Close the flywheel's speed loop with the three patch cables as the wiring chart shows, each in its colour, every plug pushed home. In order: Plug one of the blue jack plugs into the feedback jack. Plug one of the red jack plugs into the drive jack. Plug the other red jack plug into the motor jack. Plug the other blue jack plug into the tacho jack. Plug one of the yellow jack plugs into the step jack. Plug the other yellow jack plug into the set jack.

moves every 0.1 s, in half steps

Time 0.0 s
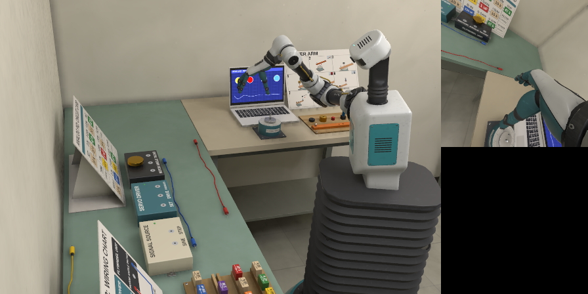C528 R545683730500600500400500510096t515488623i521606624m504606625r487607622l472604602e624690749

R500496496
Rm500498500
Ri498500500m500481499r500489501l500498501
Ri496500500m500456485r500458494l502476507
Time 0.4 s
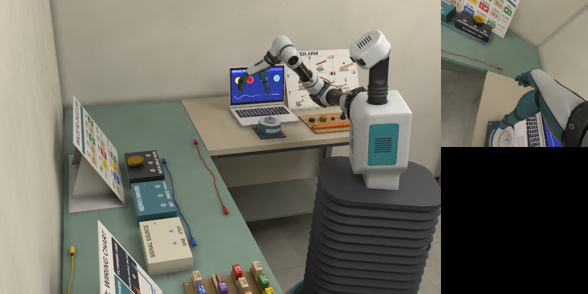C528 R545684730500600500400500510096t515488623i520606624m504592625r487598623l472602604e624691749

Ri495500500m502446462r502437467l506446496
Rm502461457r503451448l507440468
Ri498500500m502484471l505464455
Rl501491466
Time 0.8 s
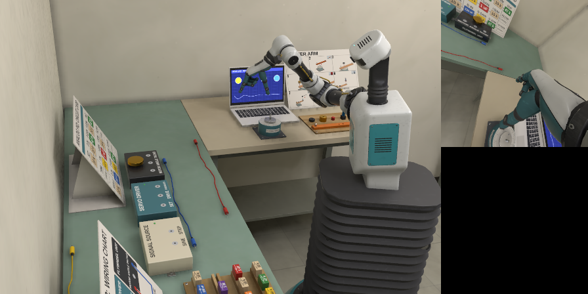C528 R545684730500600500400500510071t515488623i516605624m506544580r490539572l479537569e624691749

Rm500499494l500501485
Rm500500495r500501495
R502490498l500500497
R502476498e502484500
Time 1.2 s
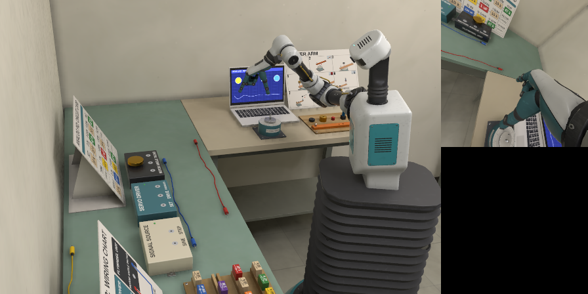C528 R545683731500600500400500510072t515488623i515606624m506544574r490540566l478539560e624691749

R502458498500500502500e495476492
R502442496e483474485
R501438494e466478477
R500440496e470474477
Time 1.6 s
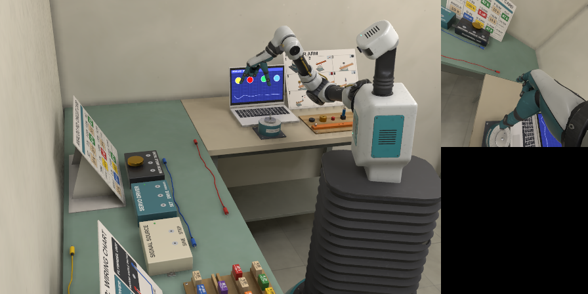C528 R546672730499600500400499509072t515488623i515606624m506544574r490540566l478539559e619686746

R500448498e484468483
R500456498e493468487
R502454498e493466487
R500454496e495466488
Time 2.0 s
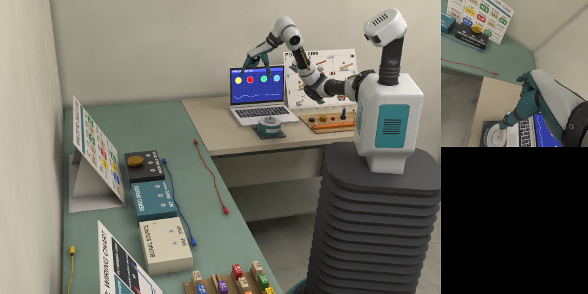C528 R546663731499600500400499510072t515488623i515606624m506544574r490540566l478539559e615680742

R500456496e495466488
R500460496e497466490
R500462498e499466492
R500472498e510470497
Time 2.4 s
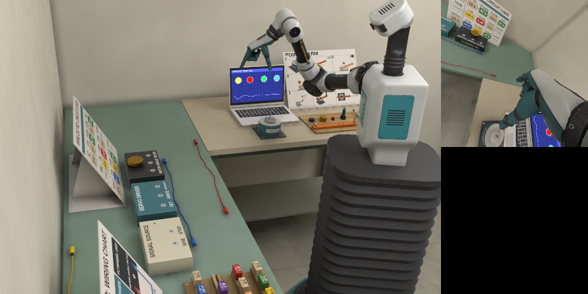C528 R545656731500600500400500510072t515488623i515606624m506544574r490540566l478539559e613674739

R500486498500500498500e516478501
hold
hold
hold
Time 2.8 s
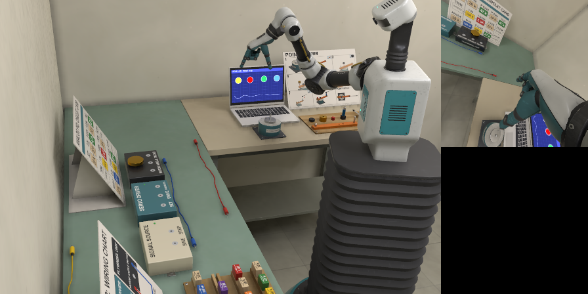C528 R545656731501600499400501510072t515488623i515606624m506544574r490540566l478539559e615672739

hold
R497496494t500501500i500499500
R487514485498504502500t500505501i500496501
R472536474492508503500t500506501i500494501
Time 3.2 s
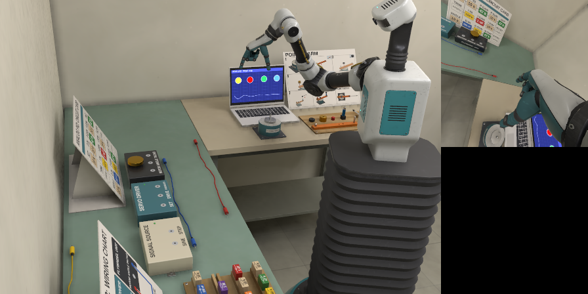C528 R544658729500600498401500511067t515491624i515603624m506544574r490540566l478539559e613673737

R455562462488514505500t500507502i500492502
R442576455484516505500t500514502i500485502m500500498r500501498l501501499
R435584449484518505500t500505501i500495501m501500500r500501500l501500500
R435586449484518505500t500510501i500491501m500500498r500500498l500500499
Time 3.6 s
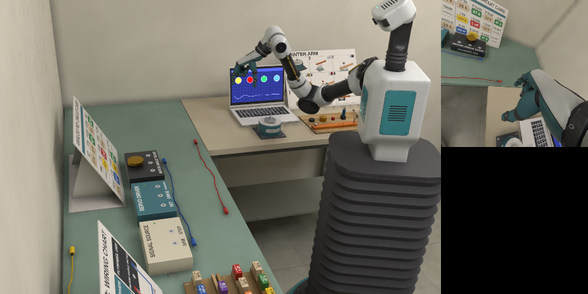C528 R532673720496599488402499522051t515501626i515591627m507543573r490541565l479539559e606688723

R437584449484518505500t500495499i500506499m500500501r500500501l500500501
R440586451484518505500
R440586451485520507500r500500501
R440586451485520507500
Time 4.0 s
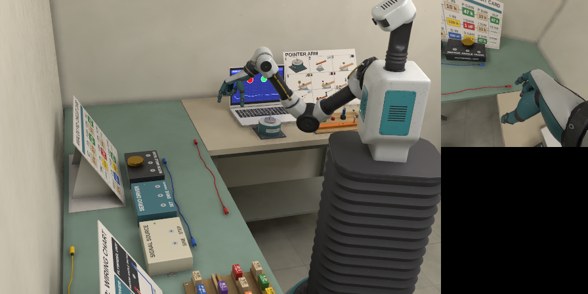C528 R519691711490597477406498534057t515497625i515596626m506543574r490541566l479539560e602700704

R439586449485518507500
R440584451485518507500
R446576457486516505500
R454562462488514505500
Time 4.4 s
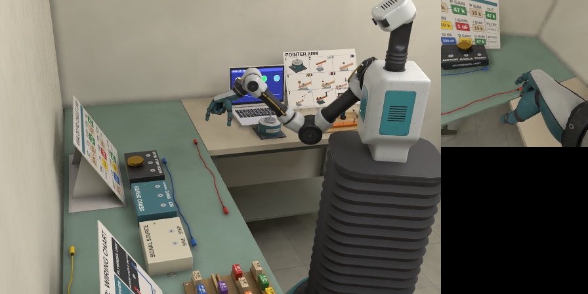C528 R507707702484594469411499545058t515497625i515596626m506544574r490541566l479539560e602706688

R465546471490512505500
R476534478492508505500
R485518487
R493508493498502502500
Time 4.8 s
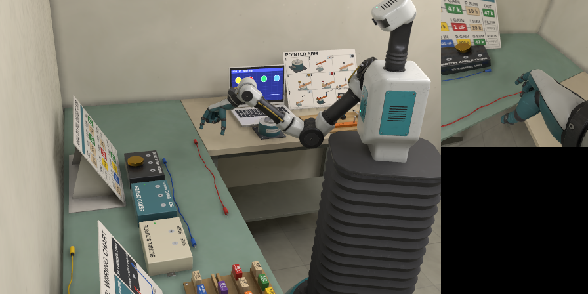C528 R502714698480592466413500549058t515497625i515596626m506544574r490541566l479539560e602708683

R497502494
R500500496500502500500
hold
hold
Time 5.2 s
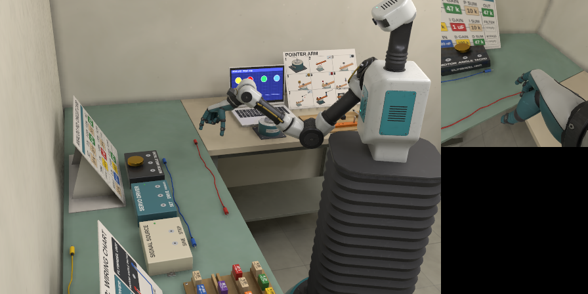C528 R502715698480592466413500550058t515497625i515596626m506544574r490541566l479539560e601708682

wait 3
R502494496
R504492496
hold
hold
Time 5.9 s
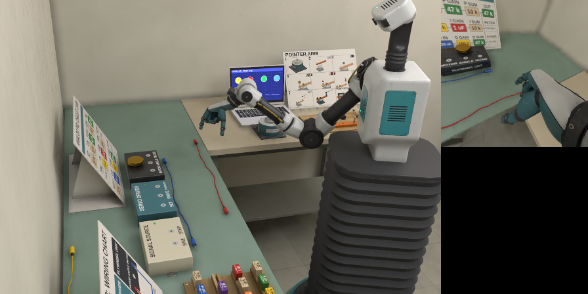C528 R502714697480592466413500550058t515497625i515596626m506544574r490541566l479539560e601708682

hold
B500500501
B500501507
B500503518
B500504530
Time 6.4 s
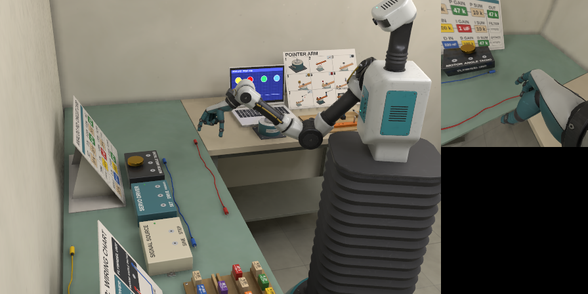C528 R499714692481592465412500547058t515497625i515596626m506544574r490541566l479539560e600708680

B501506541
B501507551
B500509561
B500510568
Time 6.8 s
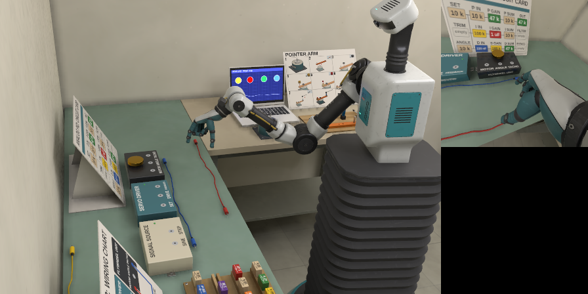C528 R490714664487592462405500532058t515497625i515596626m506544574r490541566l479539560e592708669

B500511573
B500511577
B500511579
R502496499 B501511580
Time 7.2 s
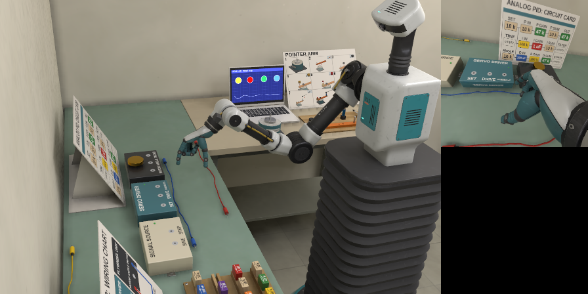C528 R485714622496592460400500510058t515497625i515596626m506544574r490541566l479539560e583708651

B501511579
B500511577
B500511572
B500509565
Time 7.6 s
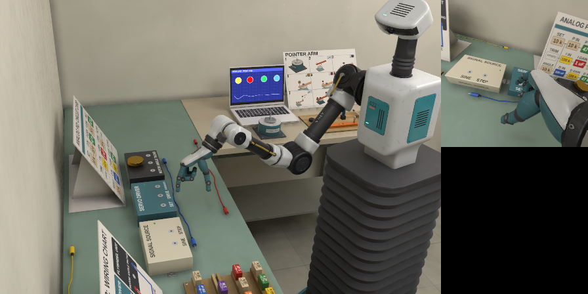C528 R489714581505592460401500488058t515497625i515596626m506544574r490541566l479539560e578708631

B500508557
B500507548
B501505537
B501504527
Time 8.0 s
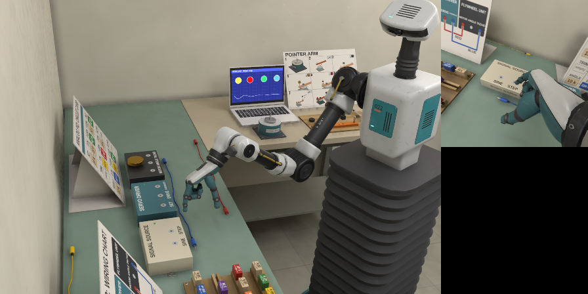C528 R496714558510592461403500475058t515497625i515596626m506544574r490541566l479539560e577708618

B500502515
hold
hold
hold
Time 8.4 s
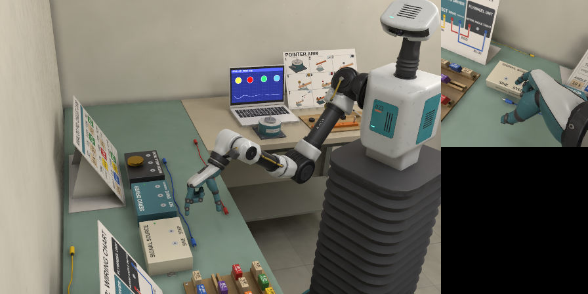C528 R497714555510592461404500473058t515497625i515596626m506544574r490541566l479539560e578708615

hold
hold
E499500
E485501
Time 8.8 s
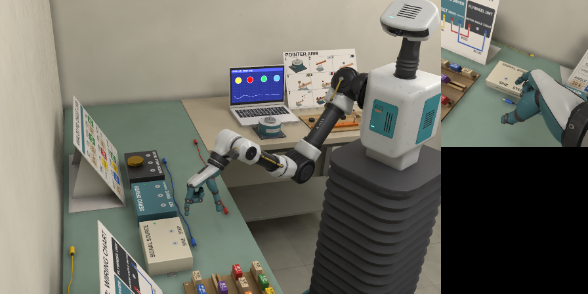C528 R497714555510592461404500473058t515497625i515596626m506544574r490541566l479539560e578708615

E459502
E424505
E392506
E371508
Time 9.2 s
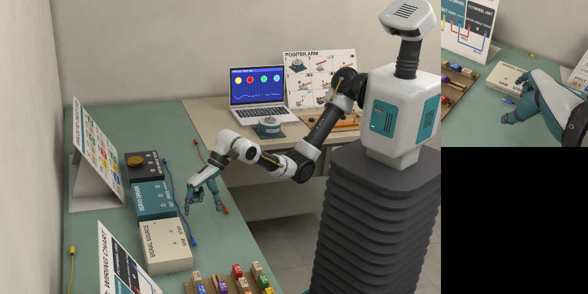C528 R497714555510592461404500473058t515497625i515596626m506544574r490541566l479539560e578708615

E363508
E370508
E391506
E425504
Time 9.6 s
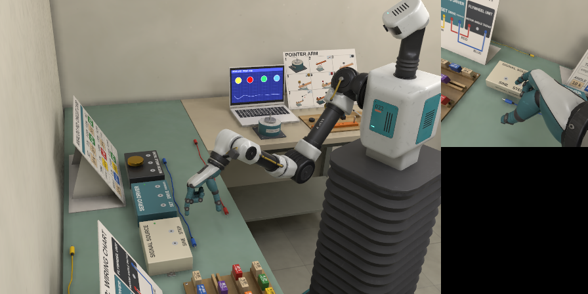C528 R497714555510592461404500473058t515497625i515596626m506544574r490541566l479539560e578708615

hold
hold
hold
hold
hold
